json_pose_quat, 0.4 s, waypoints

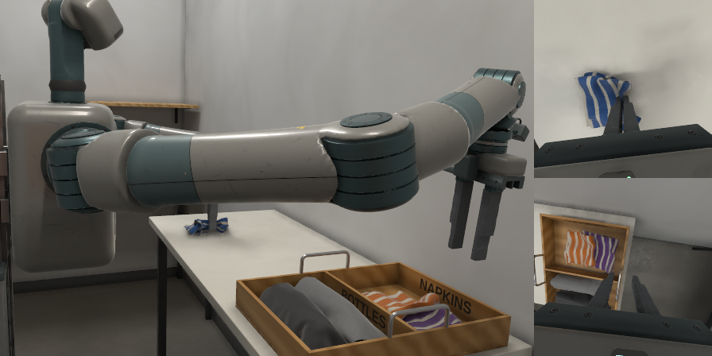R 658 -421 208, 0 9 -100, 0 -100 -9, 42. L 499 496 27, 0 2 -100, -3 -100 -2, 4. Base. Camera 10 -1048 445, 40 90 -16, 92 -40 4
{"right": {"position": [0.658, -0.421, 0.208], "rotation": [0.045, -0.999, -0.002, 0.002], "gripper": 0.042}, "left": {"position": [0.499, 0.496, 0.027], "rotation": [0.012, -1.000, 0.016, 0.000], "gripper": 0.004}, "base": [0.000, 0.000, 0.000]}

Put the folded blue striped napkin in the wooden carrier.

{"left": {"position": [0.499, 0.497, 0.056], "rotation": [0.010, -1.000, 0.016, -0.001], "gripper": 0.000}, "base": [0.000, 0.000, -0.001]}
